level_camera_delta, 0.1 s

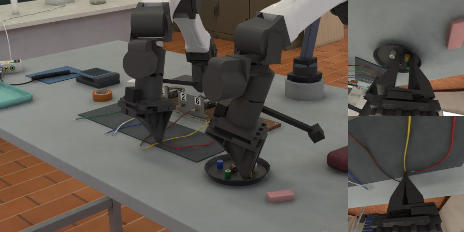R -49 458 1166, -14 98 -12, 65 0 -76, 0. L 119 456 977, -28 95 17, -37 6 -93, 25. Camera 1293, -1 33 94, 100 4 0

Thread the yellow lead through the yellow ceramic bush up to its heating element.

R500500500500500500500 L499500500500500500484
